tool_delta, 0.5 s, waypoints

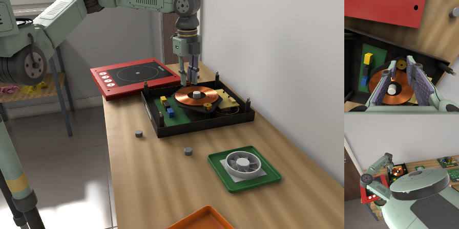R 43 370 893, 0 100 0, 83 0 55, 24. Base. Camera 441, -2 50 87, 100 3 0

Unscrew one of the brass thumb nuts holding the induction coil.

R501501500500499639506 B500500500
